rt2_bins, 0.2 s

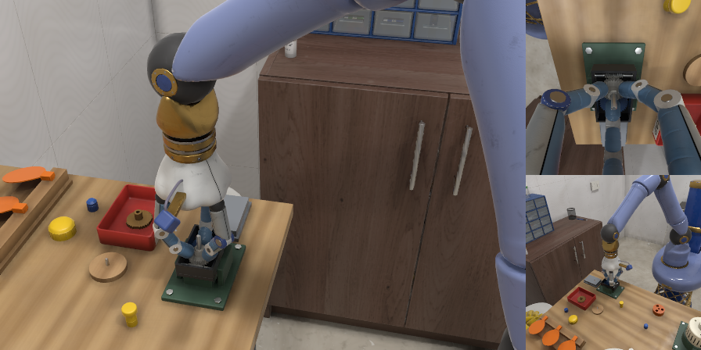R 464 -154 66, 1 0 -100, 92 -39 0, 14, tips 0 -16 147, 13 8 147, -13 7 147. Camera 188 353 600, 28 -75 -60, -94 -34 -1

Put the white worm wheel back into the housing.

0 128 127 135 128 128 128 184 128 119 128 136 133 128 120 133 128
